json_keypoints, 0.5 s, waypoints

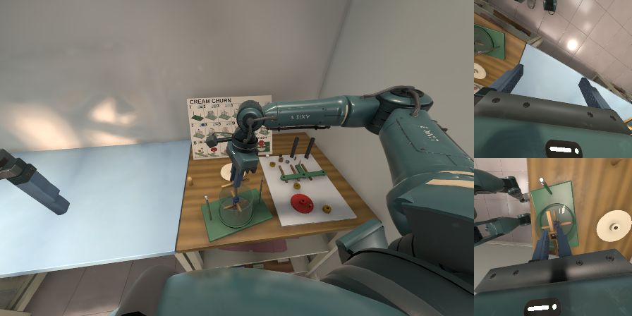R 402 -164 1036, -4 21 -98, 100 -5 -5, 17. L 338 214 1201, 0 0 -100, 0 100 0, 110. Base. Camera 106 -35 1411, 69 -31 -66, -42 -91 0
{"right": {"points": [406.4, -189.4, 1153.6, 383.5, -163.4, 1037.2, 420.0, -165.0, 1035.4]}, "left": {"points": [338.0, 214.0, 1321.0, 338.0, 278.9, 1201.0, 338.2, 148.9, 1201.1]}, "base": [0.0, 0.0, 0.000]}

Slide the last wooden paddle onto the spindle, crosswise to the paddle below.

{"right": {"points": [406.2, -189.3, 1091.3, 391.7, -163.7, 974.5, 411.6, -164.6, 973.5]}, "left": {"points": [338.0, 214.1, 1320.7, 337.9, 279.0, 1200.7, 338.1, 149.0, 1200.8]}, "base": [-0.1, -0.1, 0.000]}
